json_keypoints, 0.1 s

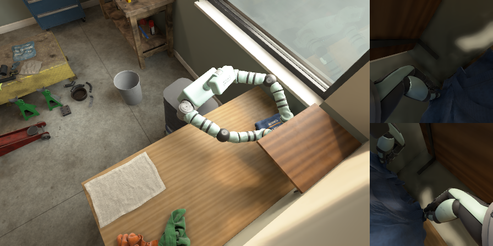R 814 83 84, 56 10 -82, 81 15 57, 0, tips 12 36 104, 19 44 106, 4 42 105. L 847 277 83, 56 10 -82, -81 -15 -57, 0, tips 13 -30 105, 18 -40 105, 6 -43 107. Base. Camera 643 -761 1342, -33 35 -88, 70 71 3
{"right": {"points": [746.4, 70.7, 182.6, 805.9, 81.5, 78.5, 822.0, 84.5, 90.0], "thumb": [12.1, 35.8, 104.2], "index": [18.9, 44.0, 106.1], "middle": [3.7, 42.3, 105.0]}, "left": {"points": [779.2, 264.8, 181.7, 838.7, 275.7, 77.6, 854.9, 278.7, 89.0], "thumb": [13.2, -30.0, 105.3], "index": [18.3, -40.3, 104.9], "middle": [5.8, -42.8, 106.7]}, "base": [0.0, 0.0, 0.000]}

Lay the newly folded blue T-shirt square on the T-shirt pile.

{"right": {"points": [748.4, 70.7, 180.8, 797.0, 79.6, 68.9, 834.8, 86.6, 95.8], "thumb": [12.1, 15.8, 104.2], "index": [18.9, 59.0, 106.1], "middle": [3.7, 59.3, 106.0]}, "left": {"thumb": [14.8, -53.6, 95.4], "index": [15.5, -25.7, 98.4], "middle": [4.4, -32.9, 101.5]}, "base": [0.2, 0.0, 0.000]}
